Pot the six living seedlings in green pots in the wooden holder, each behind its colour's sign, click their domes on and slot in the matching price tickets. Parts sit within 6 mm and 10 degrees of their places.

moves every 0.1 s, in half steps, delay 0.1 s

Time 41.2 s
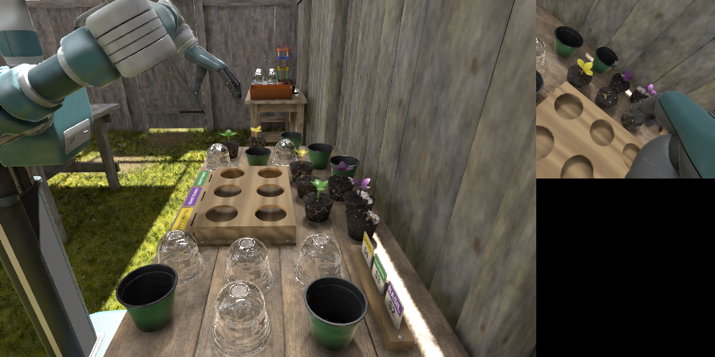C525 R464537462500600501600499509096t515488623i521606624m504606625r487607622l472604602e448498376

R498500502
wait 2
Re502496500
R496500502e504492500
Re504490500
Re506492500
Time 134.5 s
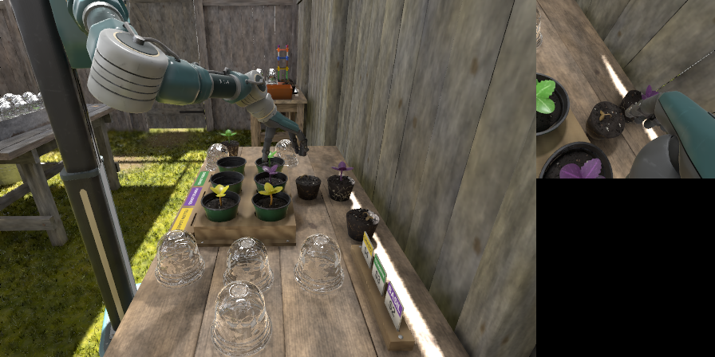C525 R513576452500600500588500548096t515490624i521603625m504604626r487604622l472602604e447511372

R609502520500480498500
R607510520500480498500
R607512518500480496500
R601516519500482496500
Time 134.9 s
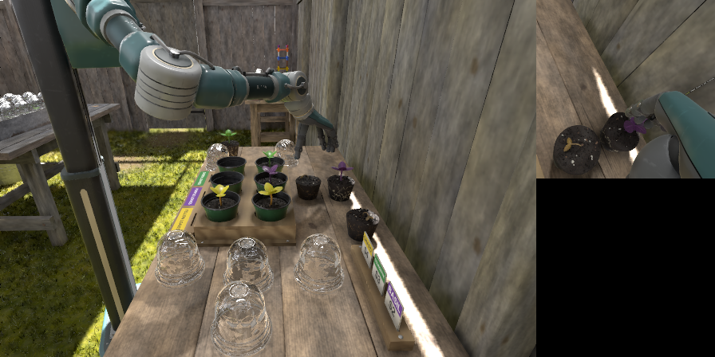C525 R535577457499600500580501560096t515490624i521603625m504604626r487604622l472602604e458517383

R593520517500484496500
R571528512500488498500
R546532507500490498500
R520522503
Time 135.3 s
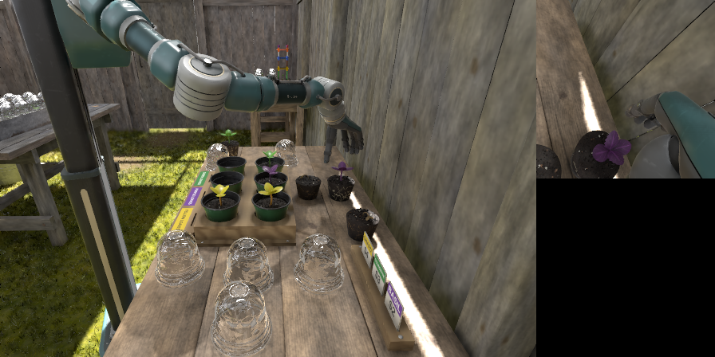C525 R554581460500600500573500569096t515490624i521603625m504604626r487604622l472602604e468521398

hold
R498498500
hold
hold
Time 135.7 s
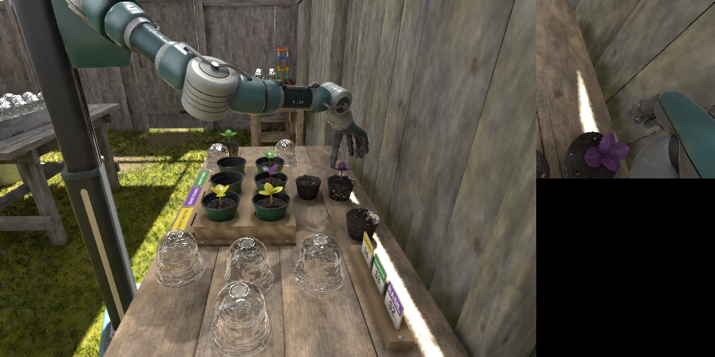C525 R556584461500600500571500571096t515490624i521603625m504604626r487604622l472602604e470522402

R496524506
R494552508
R492574508
R496574504t500505501i500498501m500498500r500499499l500498501
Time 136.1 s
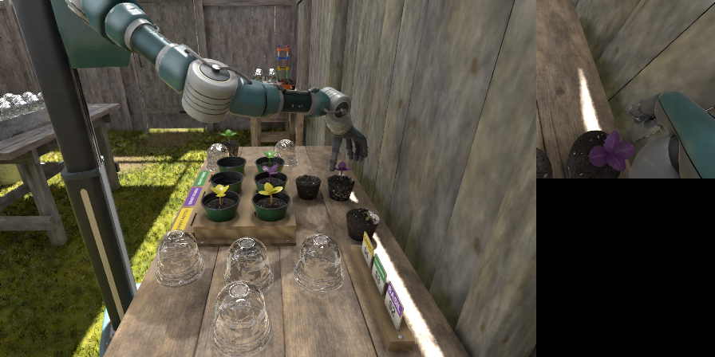C525 R556589461500600500571500571096t515490624i521603625m504604626r487604622l472602604e470524404

R496566500t500511501i500492501m500493500r500493499l500494503
R498552500t500514500i500489500m500489499r500489500l500492504
R498528500t500511500i500490500m500489500r500488500l500493503
R496510502t500503500i500492499m500490500r500495500l500493503
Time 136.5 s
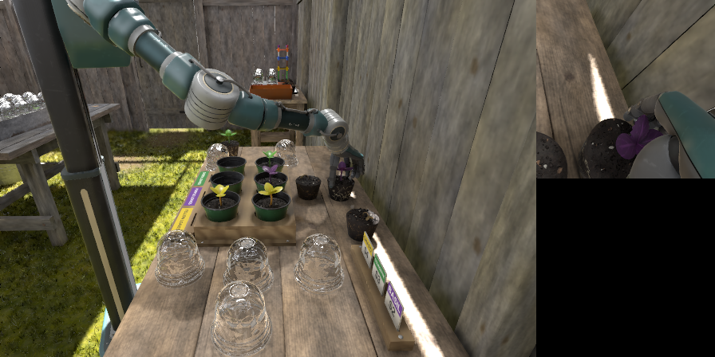C525 R556603462500600500571500571080t515501625i521595626m504597625r487597621l472597606e469529410

Rt500498500i500502500m500495500r500495500l500497501
Rt500505500i500501500m500501500r500496500l500497501
Rt500512500i500499500
Rt500512500i500496500m500501500
